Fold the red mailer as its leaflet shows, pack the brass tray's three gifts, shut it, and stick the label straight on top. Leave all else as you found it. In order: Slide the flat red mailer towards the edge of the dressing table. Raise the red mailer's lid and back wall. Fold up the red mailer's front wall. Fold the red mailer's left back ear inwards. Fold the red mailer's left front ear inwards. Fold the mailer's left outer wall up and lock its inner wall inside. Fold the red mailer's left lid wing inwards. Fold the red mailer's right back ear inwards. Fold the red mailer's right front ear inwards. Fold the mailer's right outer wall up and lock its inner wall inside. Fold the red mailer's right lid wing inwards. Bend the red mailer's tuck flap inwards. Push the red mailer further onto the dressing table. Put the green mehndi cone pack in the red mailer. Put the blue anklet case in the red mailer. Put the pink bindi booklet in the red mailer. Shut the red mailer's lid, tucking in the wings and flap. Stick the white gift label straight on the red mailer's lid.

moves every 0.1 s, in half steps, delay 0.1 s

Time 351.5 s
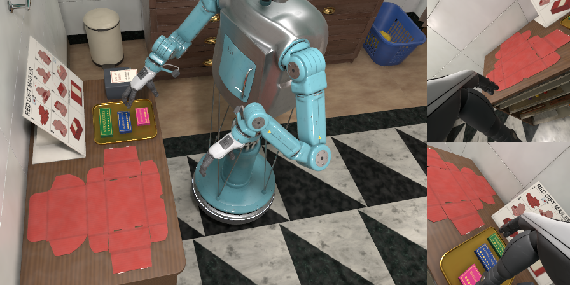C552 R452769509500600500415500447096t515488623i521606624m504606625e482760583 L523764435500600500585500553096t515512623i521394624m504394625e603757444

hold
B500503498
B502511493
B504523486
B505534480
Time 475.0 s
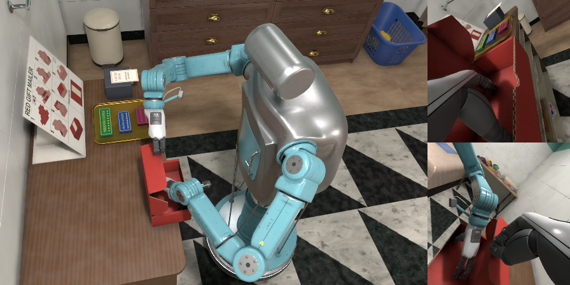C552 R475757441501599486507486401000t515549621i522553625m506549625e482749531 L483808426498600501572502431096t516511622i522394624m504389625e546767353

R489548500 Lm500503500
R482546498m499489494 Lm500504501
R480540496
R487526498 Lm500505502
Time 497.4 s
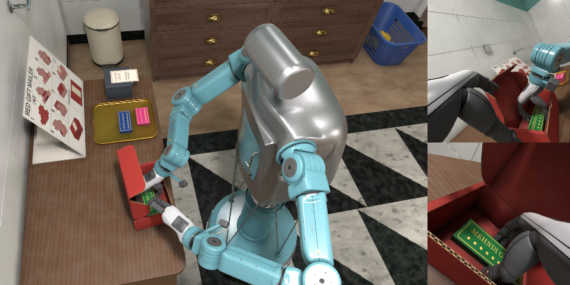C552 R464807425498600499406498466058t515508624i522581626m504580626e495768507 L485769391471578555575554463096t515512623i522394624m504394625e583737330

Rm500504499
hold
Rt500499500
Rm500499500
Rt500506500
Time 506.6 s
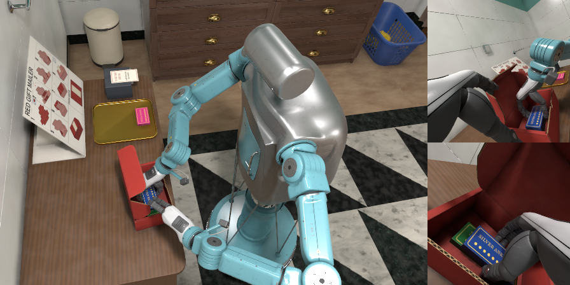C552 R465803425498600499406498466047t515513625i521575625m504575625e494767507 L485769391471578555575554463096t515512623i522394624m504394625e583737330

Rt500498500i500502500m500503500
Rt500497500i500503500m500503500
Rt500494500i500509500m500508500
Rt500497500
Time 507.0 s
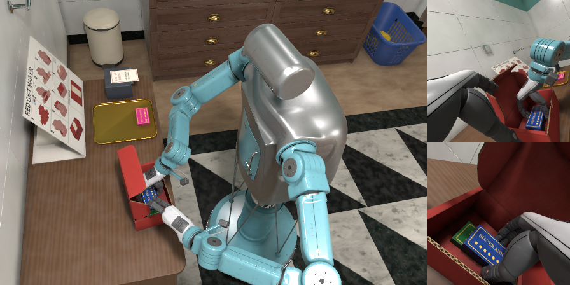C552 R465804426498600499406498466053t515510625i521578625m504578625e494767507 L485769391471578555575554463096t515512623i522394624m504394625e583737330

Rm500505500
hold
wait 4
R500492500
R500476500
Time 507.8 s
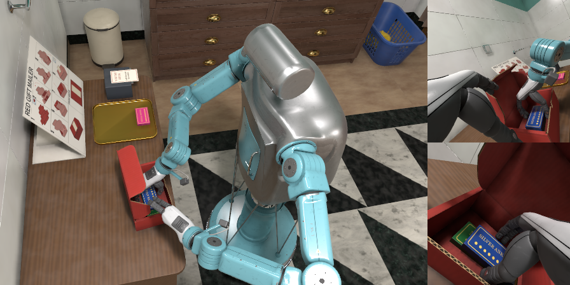C552 R465804425498600499406498466062t515508625i521585625m504585625e494767507 L485769391471578555575554463096t515512623i522394624m504394625e583737330

R503456503e486480499
R505434506
R508430523
R514446547
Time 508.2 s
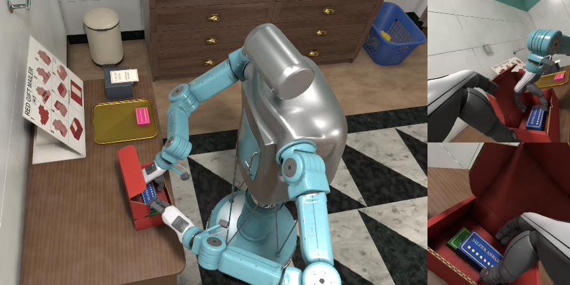C552 R465795426498600499406497466062t515508625i521585625m504585625e491764507 L485769391471578555575554463096t515512623i522394624m504394625e583737330

R517466569
R514482580
R510494584e500504576
R507500584e503502582
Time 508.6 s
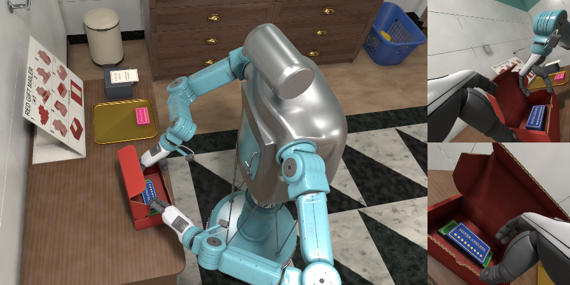C552 R468786439498600498406497466062t515508625i521585625m504585625e490763517 L485769391471578555575554463096t515512623i522394624m504394625e583737330

R495502586e508498585
R478502591
R465502592
R464504593
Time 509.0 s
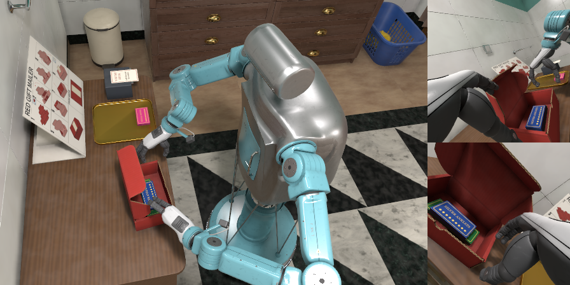C552 R467786458498600499406497466062t515508625i521585625m504585625e491763536 L485769391471578555575554463096t515512623i522394624m504394625e583737330

R465504595500502500500
R472502597500504500500
R477502598500506500500e536468589
R477502598503508500500e539462586
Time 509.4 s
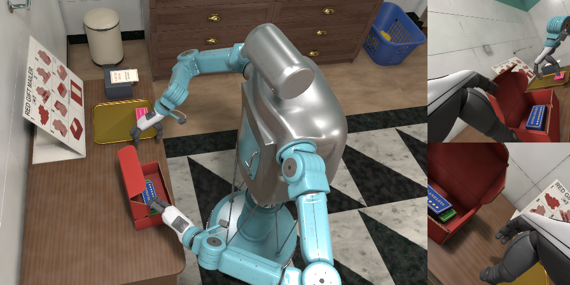C552 R460787478498600499405497467062t515508625i521585625m504585625e497760557 L485769391471578555575554463096t515512623i522394624m504394625e583737330

R477504598501508499500
R477502598500508500500
R478510597500508500500
R477520593500506500500
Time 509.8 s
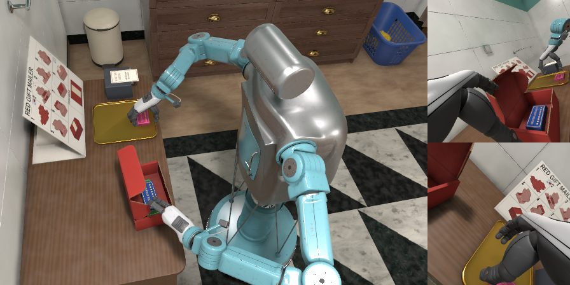C552 R455787500498600499404498473062t515508625i521585625m504585625e507751574 L485769391471578555575554463096t515512623i522394624m504394625e583737330

R478534588500506500500
R480548584500506500500
R486544562500504500500
R495522530
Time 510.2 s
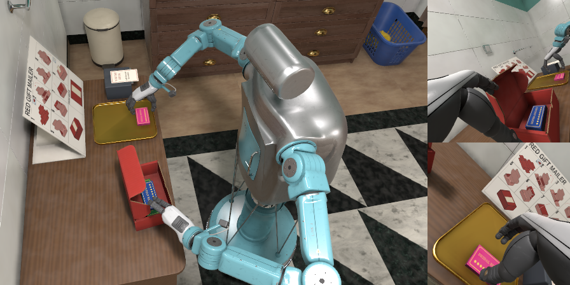C552 R450794519498600499403498477062t515508625i521585625m504585625e517743585 L485769391471578555575554463096t515512623i522394624m504394625e583737330

hold
R500500500
hold
R497514500
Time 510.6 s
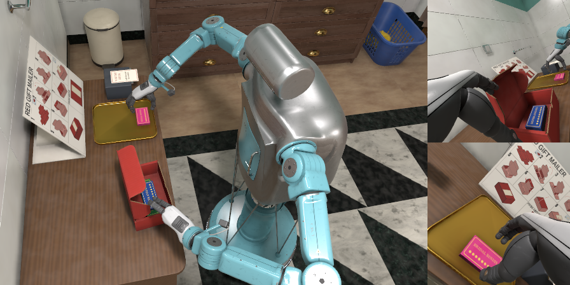C552 R449797523498600499403498478062t515508625i521585625m504585625e519742586 L485769391471578555575554463096t515512623i522394624m504394625e583737330

R496538501
R496550501
R497544500
R500528500
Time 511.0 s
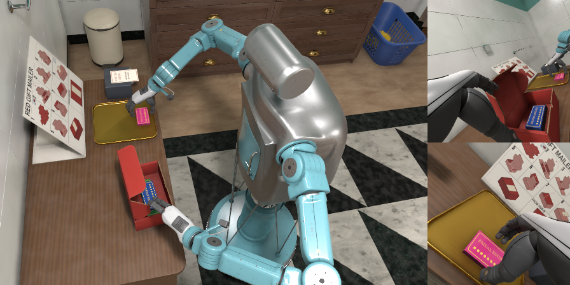C552 R448804523498600499403498478062t515508625i521585625m504585625e519745585 L485769391471578555575554463096t515512623i522394624m504394625e583737330

R500512500
hold
hold
R503504500t501505500i500495500m500495500
R504506502
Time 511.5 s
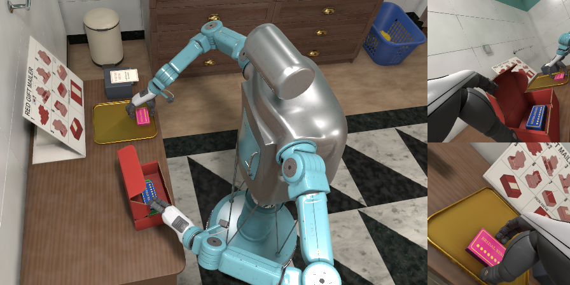C552 R448807523498600499403498478061t515509625i521585625m504585625e519746585 L485769391471578555575554463096t515512623i522394624m504394625e583737330

Ri500495500m500495500
Rt500505500i500495500m500495500
Ri500495500m500495500
Rt500504500i500495500m500495500
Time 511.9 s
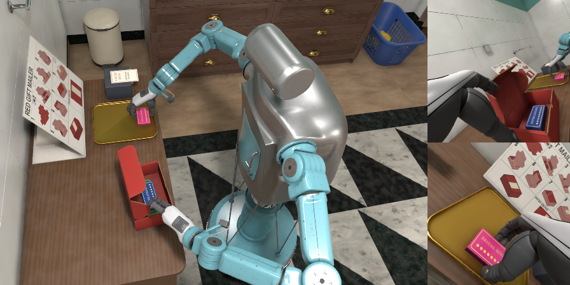C552 R449807523498600499403498478051t515512624i521578625m504578625e519746585 L485769391471578555575554463096t515512623i522394624m504394625e583737330

Rt501500500i500498500m501500500
Rt500504500i500498500m500499500
Rt500509499i500496499m500498499
R503504500t501512499i500494499m500497499
R501496501m500497499
R500484500t501512499i500493499m500495499
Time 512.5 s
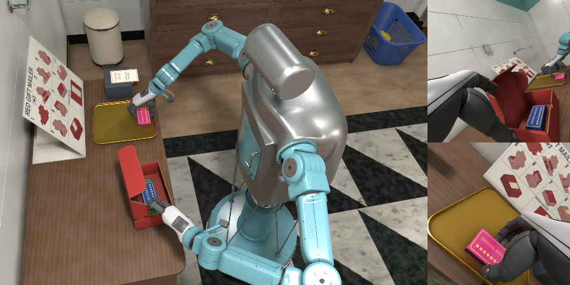C552 R449807523498600499403498478048t515513624i521576625m504576625e519746585 L485769391471578555575554463096t515512623i522394624m504394625e583737330

R500460500
R500446500
R500462500
R500486500
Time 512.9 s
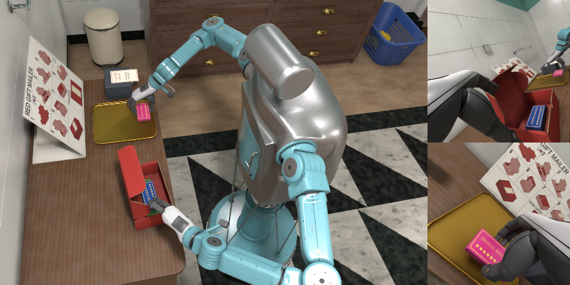C552 R449799523498600499403497478048t515513624i521576625m504576625e519743586 L485769391471578555575554463096t515512623i522394624m504394625e583737330

hold
hold
R507472463500498500500e482504489
R515448428500494500500
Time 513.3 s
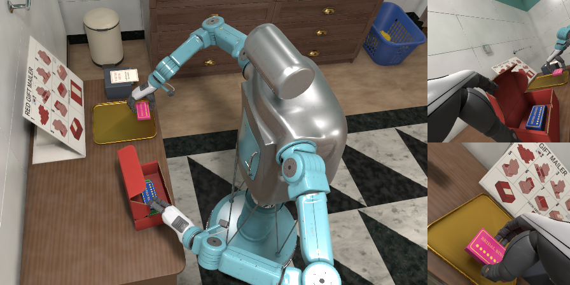C552 R449797523498600499403498478048t515513624i521576625m504576625e519742586 L485769391471578555575554463096t515512623i522394624m504394625e583737330

R519448409501492501500
R521462405500492500500
R521476402500492500500
R521486396500492500500
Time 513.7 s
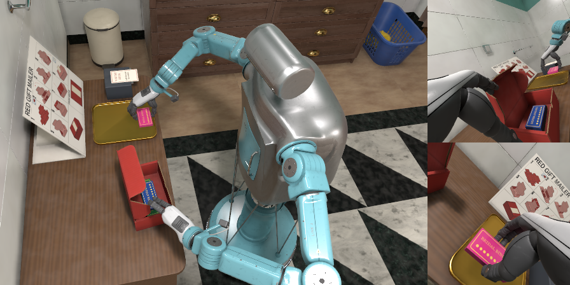C552 R453787503497600499404497472048t515513624i521576625m504576625e510748578 L485769391471578555575554463096t515512623i522394624m504394625e583737330

R524490393500492500500
R522490395500492500500e447530413
R527494396500494500500e451526409
R532498396e460526404
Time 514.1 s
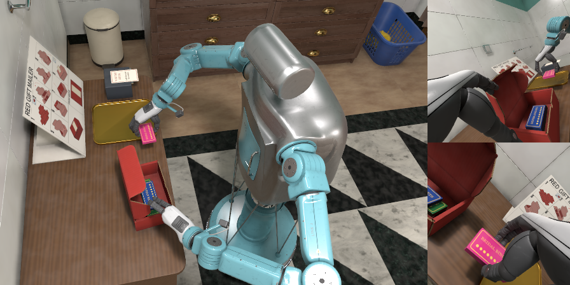C552 R458785480497600499406497467048t515513624i521576625m504576625e499757561 L485769391471578555575554463096t515512623i522394624m504394625e583737330

R536502398e467526400
R535502399e474520399
R534502398e480516396
R528502398e487508395
